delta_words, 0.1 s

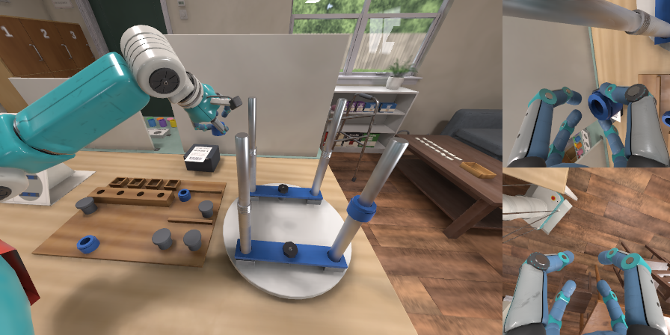R 456 -14 -112, 0 100 0, 85 0 -52, 47, tips 0 -30 123, 29 0 123, 0 30 123, -30 0 123. L -86 160 441, 25 64 73, 53 54 -66, 36, tips 0 32 123, 17 0 119, 0 -18 119, -33 0 123. Base. Head 32 36. Camera 1222, 0 59 81, 100 0 0

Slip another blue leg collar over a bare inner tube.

R right 0 close 1i500500500m500500500r500500500 L right 18 up 52 near 7 cw 3 close 15t500489497i500500500m500501500r516500495 B500500500
